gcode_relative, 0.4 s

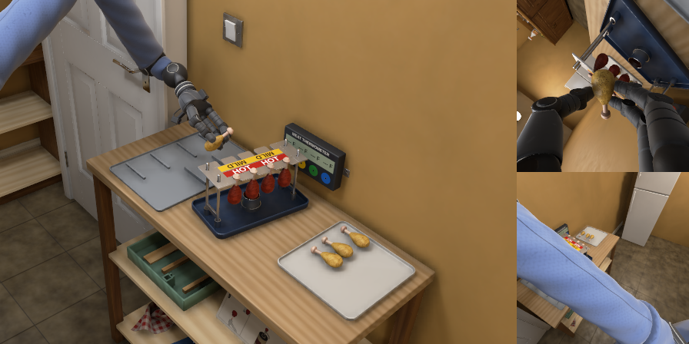R 261 -903 186, -86 -41 -31, 52 -63 -58, 27, tips 0 -25 176, 15 26 178, -15 22 177. Base. Camera -1177 -783 1103, 80 -14 -58, -12 -99 6

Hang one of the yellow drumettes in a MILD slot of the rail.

G91 G1 X-5.0 Y17.8 Z-39.2 A-22.2 B-4.0 C-9.5 S12.1
